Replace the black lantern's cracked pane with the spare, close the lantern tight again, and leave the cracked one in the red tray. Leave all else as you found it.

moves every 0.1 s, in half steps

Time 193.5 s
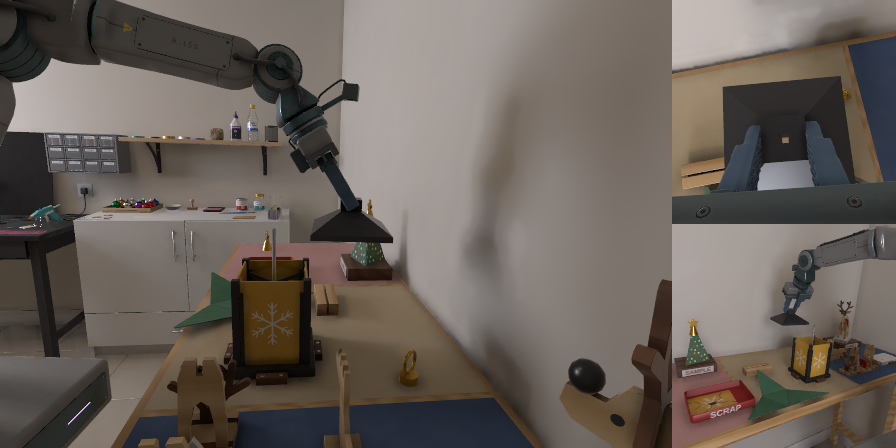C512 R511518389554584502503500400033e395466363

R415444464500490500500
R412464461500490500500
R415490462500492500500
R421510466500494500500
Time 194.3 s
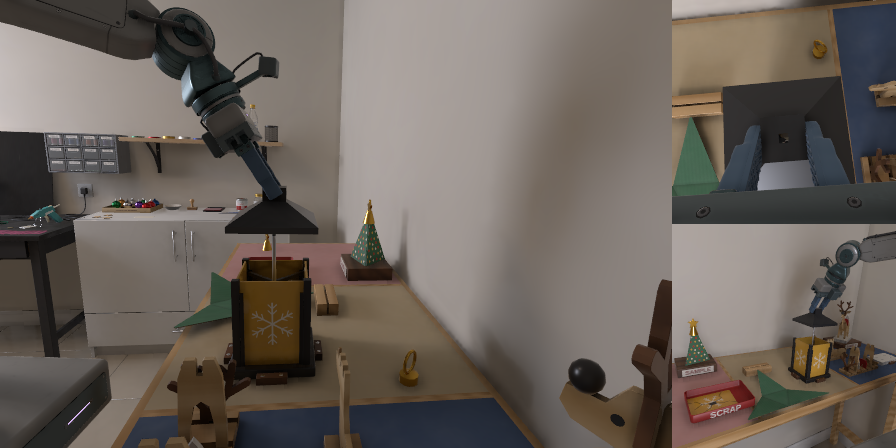C512 R484516377554584507512500401033e378461326

R498518498
R500514500
R500508500
R500506500
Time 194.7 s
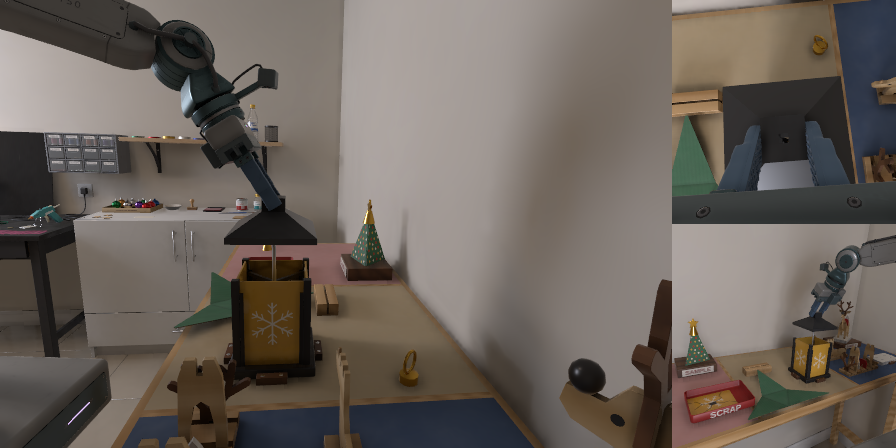C512 R483519377553584507512500401033e378461327

Re503502492
hold
hold
hold
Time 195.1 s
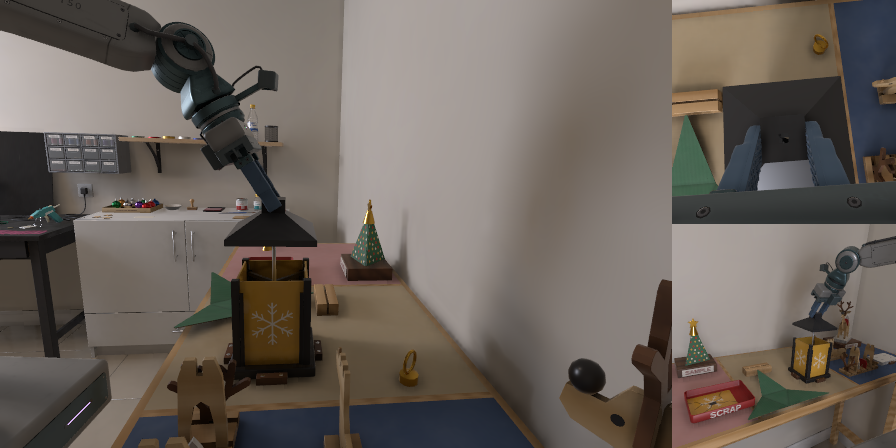C512 R483520377553584507512500401033e379461326

R500506500
R500514500
R500528500
R500536500
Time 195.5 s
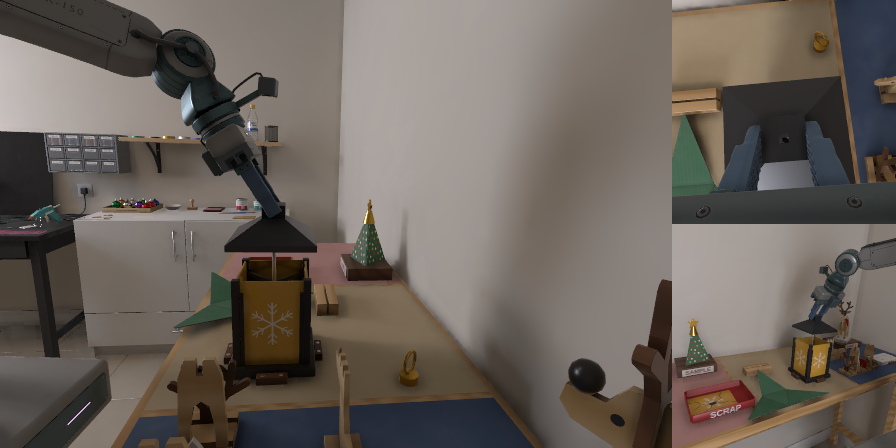C512 R483523377553584507512500401033e379461326

R500538498
R500532498
R500522500
R500514500
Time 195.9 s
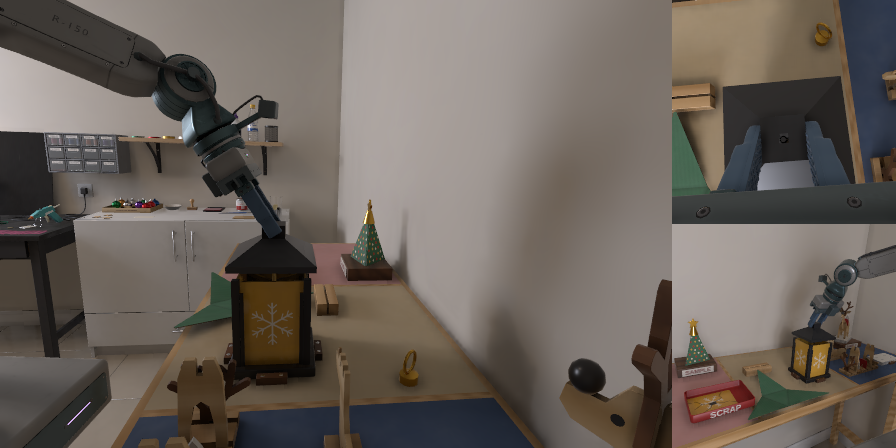C512 R483529377553584507512500401033e379461328

hold
hold
hold
R498502500
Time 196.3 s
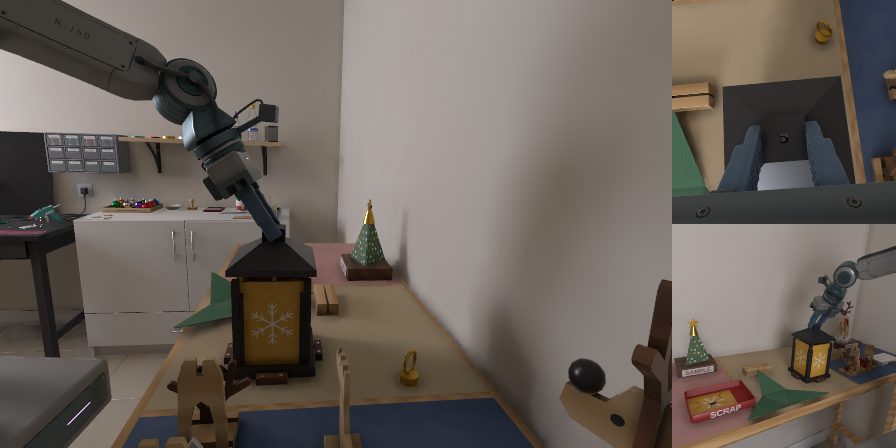C512 R484531377553584506512500401033e380461329

R498506500
R500512498
R500516498
R500514500
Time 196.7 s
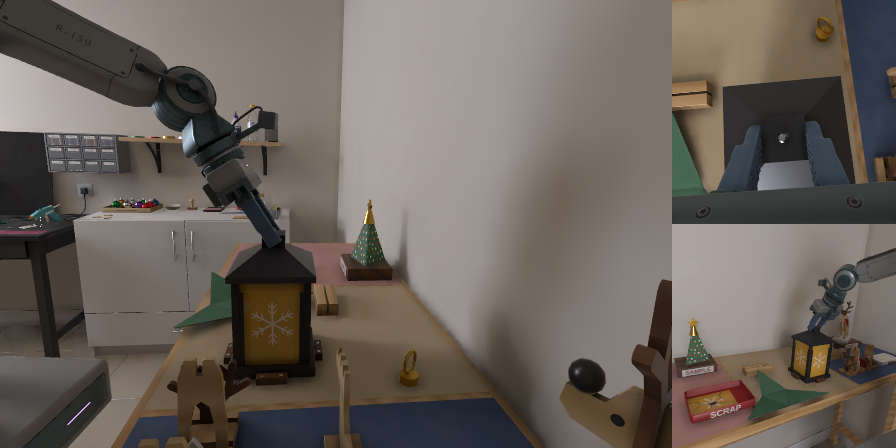C512 R483534377553584507512500401033e380461329

R500510500
hold
hold
R500502498500498500500
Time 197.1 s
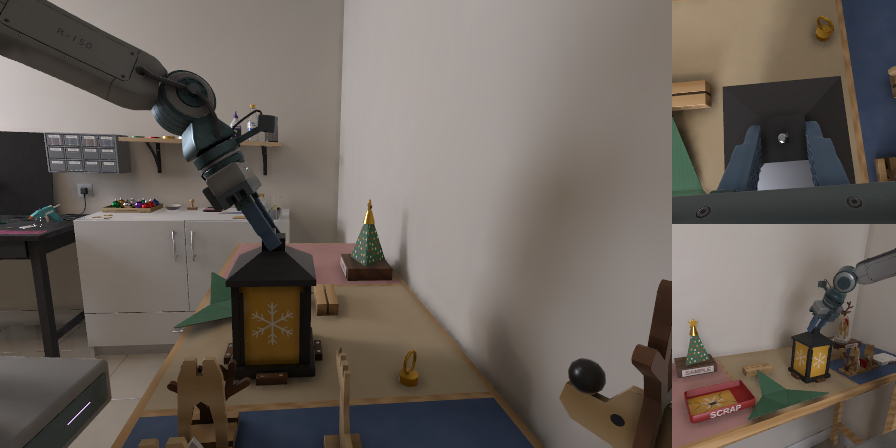C512 R483534377554584507512500401033e380461330

hold
hold
R500500498
R500500500500500500527
hold
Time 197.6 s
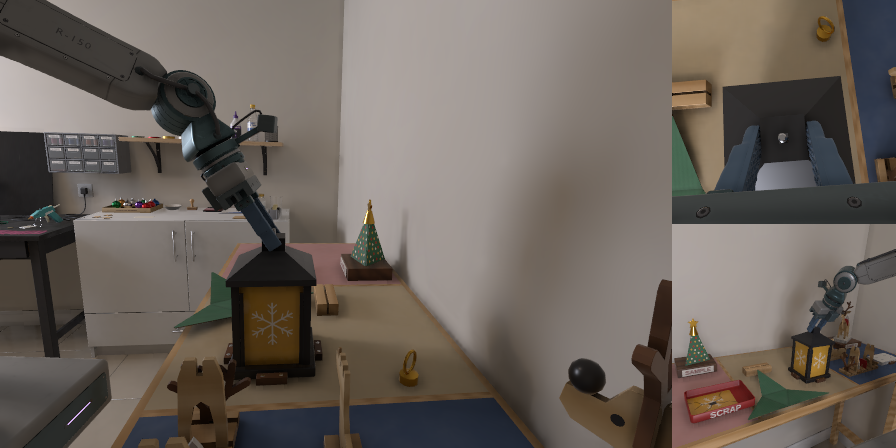C512 R483534377554584507512500401036e380461329

R500500500
hold
R500498498
R498492500
R498482498
